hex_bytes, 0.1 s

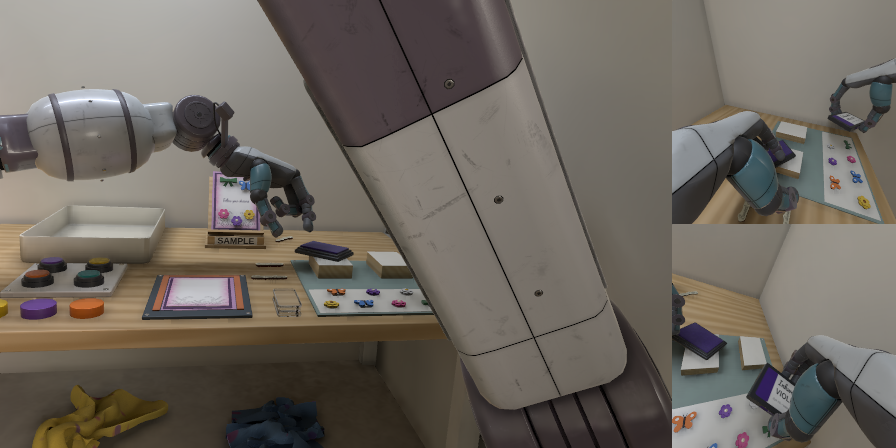R 158 166 809, 0 100 1, 45 0 89, 60, tips 21 17 153, 29 97 155, 5 97 155. L -67 187 901, 41 81 -41, -72 2 -69, 30, tips 22 -23 153, 22 -93 154, 8 -54 92. Base. Camera 279, 1 20 98, 100 -7 0

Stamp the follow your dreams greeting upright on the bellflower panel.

8008008008008008009FA8008008008008008008008008008C38A087578D6BE8F4B6D800800800800800800800800800800800800
